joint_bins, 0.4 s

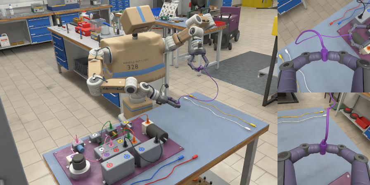R joints 75 24 -77 87 -33 -2 156, 517 36 196, 33 82 -47, 94 -32 11, 7, tips 0 -13 129, 0 10 130. L joints 134 38 -101 108 -67 9 -129, 486 186 368, 56 -27 -78, -43 -90 1, 7, tips 0 13 130, 0 -10 130. Torso joints 497. Base. Camera 1564 -694 906, -82 37 -44, 43 90 -4

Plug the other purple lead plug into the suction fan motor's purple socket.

147 144 137 127 118 138 132 0 128 128 128 128 128 128 101 102 118 112 145 89 137 0 128 125 124 128 131 122 127 128 128 128
